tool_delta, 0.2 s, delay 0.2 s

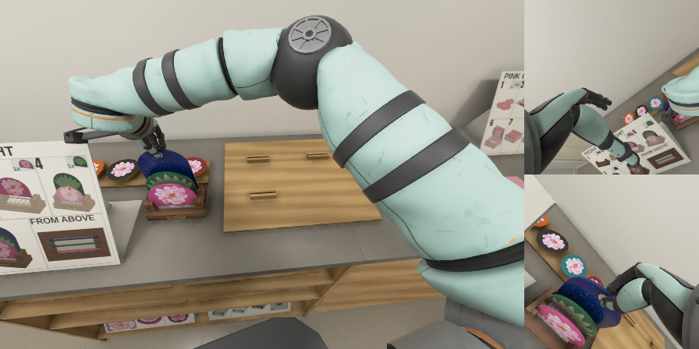R -234 340 377, 6 100 1, -13 0 99, 0, tips 13 33 105, 17 46 105, 4 45 106. L -340 46 233, 0 100 0, 31 0 -95, 81, tips 13 10 103, 18 -89 104, 3 -90 105. Base. Head -18 42. Camera 542, 2 74 68, 100 -3 0

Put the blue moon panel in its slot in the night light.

R503500509500500500500t500514494i500491496m500494497 L499500500500500500500 B500500500 E500500
